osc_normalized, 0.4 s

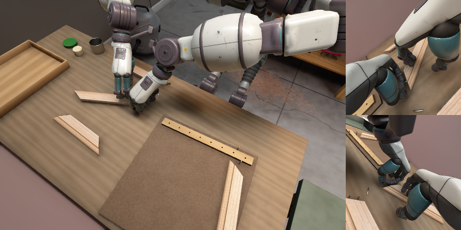R 727 -252 36, 11 5 -99, 89 44 12, 52, tips 21 21 153, 30 94 154, 5 94 154. L 738 -163 4, -11 -6 -99, -96 27 9, 0, tips 24 -49 133, 28 -66 136, 9 -55 85. Base. Camera 1097 162 640, -49 -28 -83, -53 85 3

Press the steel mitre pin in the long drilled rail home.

[0.000, 0.000, 0.000, 0.000, 0.000, 0.000, 0.14, 0.000, 0.000, 0.000, 0.000, 0.000, 0.000, 0.009, 0.004, -0.003, -0.003, 0.006, 0.008, 0.000, 0.000, 0.000, 0.99, -0.002, -0.013, -0.005, 0.005, 0.019, -0.011, 0.000, 0.000, 0.000, 0.000, 0.000, 0.000]
